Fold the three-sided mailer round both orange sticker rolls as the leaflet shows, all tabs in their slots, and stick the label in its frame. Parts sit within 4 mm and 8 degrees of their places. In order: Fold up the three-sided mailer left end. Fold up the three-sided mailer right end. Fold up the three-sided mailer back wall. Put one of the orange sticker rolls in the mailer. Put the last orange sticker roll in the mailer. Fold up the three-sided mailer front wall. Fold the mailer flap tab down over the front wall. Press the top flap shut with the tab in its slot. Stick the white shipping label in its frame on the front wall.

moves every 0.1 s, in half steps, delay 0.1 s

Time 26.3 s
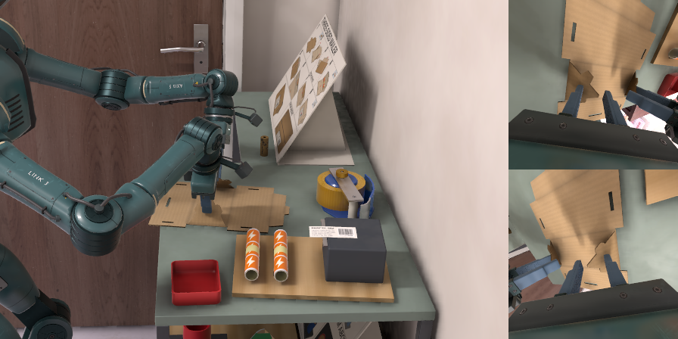C527 R482721639503592540493540409036e438688557 L484720666496592460492460409036e420689721

R497500468462500504500 L505498532538500494500
R497506468462500504491 L504504530538500494491
R499508474464500503500 L501508526538502496500
R500506480466500503500 L502508520534500497500
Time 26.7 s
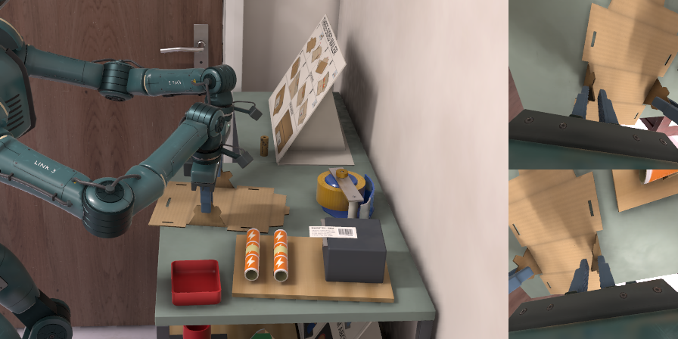C527 R482721633501599513492513401018e442682562 L484719673499599487492487401018e422683720

R500502490478500502500 L502504510520500498500
R500500498
hold
hold
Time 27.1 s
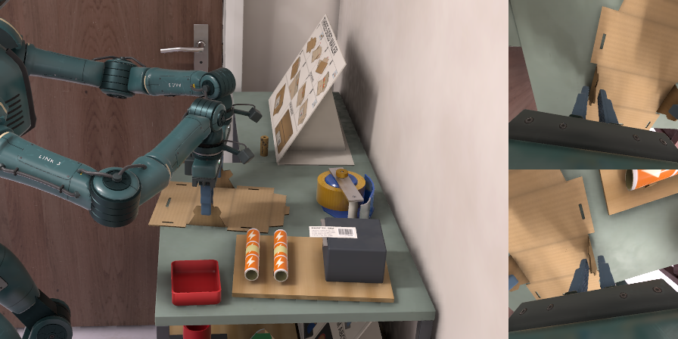C527 R482721631500600500492500400018e444680567 L485720675500600500491500400018e424681717

L500500500500500500482
hold
hold
hold
hold
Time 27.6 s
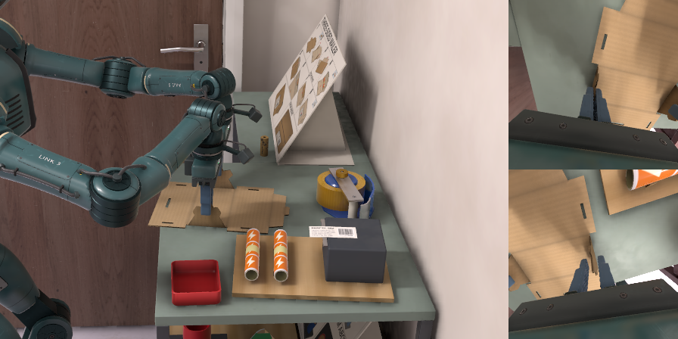C527 R482721631500600500492500400018e444680567 L485720675500600500491500400003e424681717

hold
R500500500500500500482 L500500500500500500516
hold
hold
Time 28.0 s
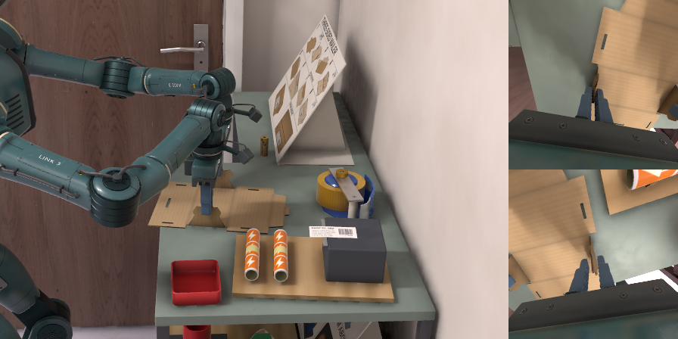C527 R482721631500600500492500400013e444680567 L485720675500600500491500400012e424681717

hold
hold
hold
R500500500500500500516
hold
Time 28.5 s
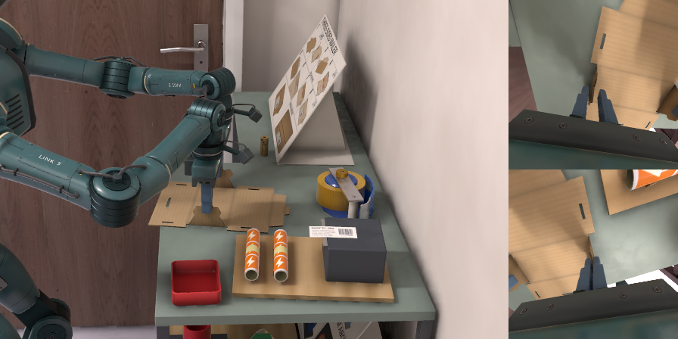C527 R482721631500600500492500400002e444680567 L485720675500600500491500400018e424681717

hold
hold
hold
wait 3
R502468500500496500511 L500474498502500498509
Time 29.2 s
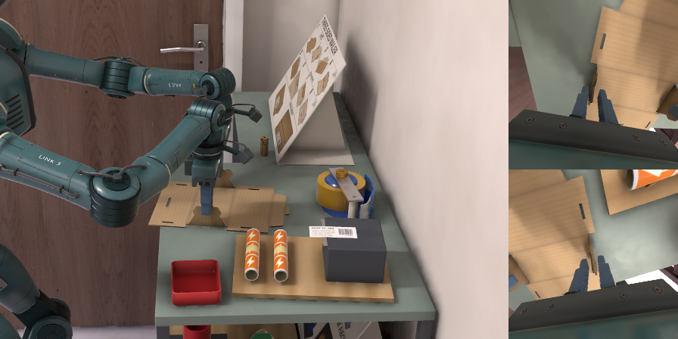C527 R482721631500600500492500400018e444680567 L485720675500600500491500400018e424681717

R506440499500488500518e508464500 L499448494501500494519
R514444497500474500500e509462502 L495446485499500486500
R522466496500460502513e507470507 L493460477497500476520
R530484496502450502500e506482509 L495474468497500466500
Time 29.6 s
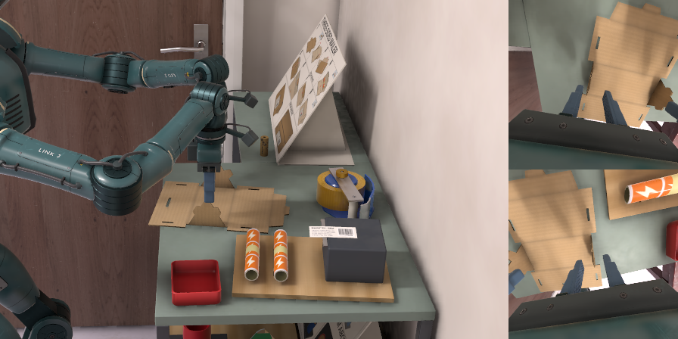C527 R484711630500600500506500400041e446674567 L484711672508600500491501400041e424678718

R534490495502444502507 L492484461496502460512
R532494495502442502500 L489492457495502456500
R534496495502440502506 L489492457497500456512
R534496495502440500500 L492498461498500460500
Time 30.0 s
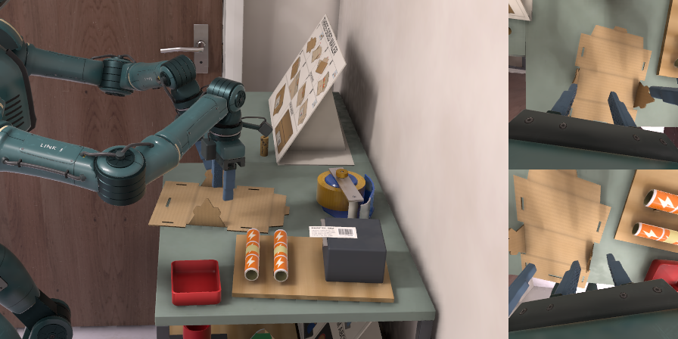C527 R490709630497600501546503411053e447670570 L482708664539592498491501400062e422682724

R534496495502440500506 L494504462497502464513
R533500493502440502500 L497514466495502468500
R534508495502440502500 L500520469496500472512
R536520495502440502500 L502530471497500476500
